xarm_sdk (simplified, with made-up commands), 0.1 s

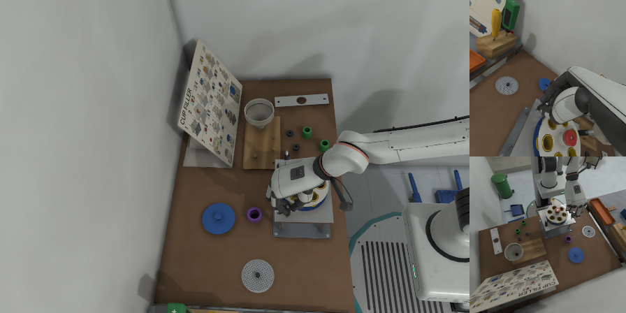R 570 -3 202, 1 0 -100, 100 1 1, 6, tips 21 54 176, 34 81 178, 9 82 177, -14 61 79, -31 59 72. Base. Camera 596 445 1173, 13 -53 -84, -99 -8 -10
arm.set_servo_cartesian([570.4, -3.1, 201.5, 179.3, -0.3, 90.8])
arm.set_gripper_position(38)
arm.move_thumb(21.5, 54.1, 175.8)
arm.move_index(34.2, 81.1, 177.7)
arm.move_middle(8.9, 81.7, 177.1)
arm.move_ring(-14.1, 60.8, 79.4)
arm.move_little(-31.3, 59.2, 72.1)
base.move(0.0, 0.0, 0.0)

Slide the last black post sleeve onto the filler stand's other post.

arm.set_servo_cartesian([571.1, -3.7, 196.0, 179.3, -0.2, 90.8])
arm.set_gripper_position(0)
arm.move_thumb(23.2, 64.9, 172.3)
arm.move_index(32.8, 74.9, 175.6)
arm.move_middle(8.7, 77.5, 175.2)
arm.move_ring(-14.7, 60.5, 79.6)
arm.move_little(-30.4, 59.2, 72.7)
base.move(-0.1, -0.1, 0.0)
